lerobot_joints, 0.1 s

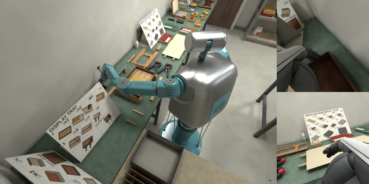R joints -8 40 48 104 101 -75 5, 407 -440 120, 22 78 -58, 98 -18 12, 96, tips 15 -12 123, 21 106 124, 4 106 125. L joints 79 41 -70 52 37 -99 132, 596 523 21, 19 13 -97, 50 -87 -2, 96, tips 16 25 116, 21 -116 118, 4 -116 120. Torso joints 230. Base. Camera -281 761 1011, 52 -39 -76, -59 -80 1
{"right_j1.pos": -8.3, "right_j2.pos": 39.9, "right_j3.pos": 48.4, "right_j4.pos": 104.2, "right_j5.pos": 101.0, "right_j6.pos": -74.7, "right_j7.pos": 5.3, "right_grip.pos": 100, "right_thumb_x.pos": 15.1, "right_thumb_y.pos": -12.1, "right_thumb_z.pos": 123.1, "right_index_x.pos": 21.2, "right_index_y.pos": 105.7, "right_index_z.pos": 124.2, "right_middle_x.pos": 4.1, "right_middle_y.pos": 106.4, "right_middle_z.pos": 125.3, "left_j1.pos": 79.3, "left_j2.pos": 40.9, "left_j3.pos": -70.2, "left_j4.pos": 52.0, "left_j5.pos": 37.2, "left_j6.pos": -99.2, "left_j7.pos": 132.3, "left_grip.pos": 100, "left_thumb_x.pos": 16.4, "left_thumb_y.pos": 25.3, "left_thumb_z.pos": 115.5, "left_index_x.pos": 21.1, "left_index_y.pos": -116.3, "left_index_z.pos": 117.9, "left_middle_x.pos": 4.1, "left_middle_y.pos": -115.6, "left_middle_z.pos": 120.4, "t1.pos": 230.3, "forward.pos": 0.0, "left.pos": 0.0, "turn_left.pos": 0.0}

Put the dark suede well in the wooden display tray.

{"right_j1.pos": -8.4, "right_j2.pos": 39.9, "right_j3.pos": 48.5, "right_j4.pos": 104.3, "right_j5.pos": 101.0, "right_j6.pos": -74.7, "right_j7.pos": 5.4, "right_grip.pos": 100, "right_thumb_x.pos": 15.0, "right_thumb_y.pos": -12.0, "right_thumb_z.pos": 123.1, "right_index_x.pos": 21.2, "right_index_y.pos": 105.6, "right_index_z.pos": 124.3, "right_middle_x.pos": 4.0, "right_middle_y.pos": 106.3, "right_middle_z.pos": 125.3, "left_j1.pos": 83.6, "left_j2.pos": 43.4, "left_j3.pos": -72.8, "left_j4.pos": 56.6, "left_j5.pos": 39.9, "left_j6.pos": -102.6, "left_j7.pos": 131.6, "left_grip.pos": 100, "left_thumb_x.pos": 14.2, "left_thumb_y.pos": 22.8, "left_thumb_z.pos": 116.2, "left_index_x.pos": 21.1, "left_index_y.pos": -102.3, "left_index_z.pos": 123.0, "left_middle_x.pos": 4.2, "left_middle_y.pos": -107.2, "left_middle_z.pos": 121.9, "t1.pos": 230.0, "forward.pos": -0.1, "left.pos": 0.0, "turn_left.pos": 0.0}
